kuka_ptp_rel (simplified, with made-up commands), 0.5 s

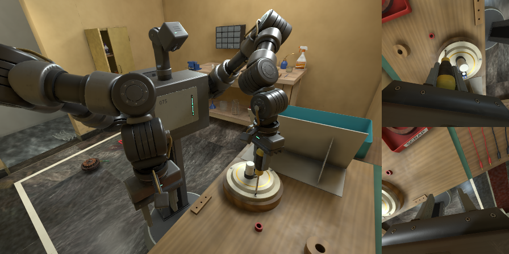R joints 135 33 -126 111 -69 31 -18, 489 -271 247, 1 0 -100, 0 -100 0, 56. L joints 133 4 -128 99 -50 37 -100, 511 77 226, 0 1 -100, -97 23 0, 29. Torso joints 689. Base. Camera 783 -356 634, -74 47 -48, 57 82 -7

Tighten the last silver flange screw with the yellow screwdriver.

R: PTP_REL {A1 0.34, A2 0.08, A3 0.14, A4 0.30, A5 -0.12, A6 0.15, A7 0.21}
L: PTP_REL {A1 0.55, A2 0.43, A3 1.66, A4 -0.95, A5 -2.38, A6 1.18, A7 -26.06}
L: GRIP(0.0)
SET_torso({t1 -1.4})
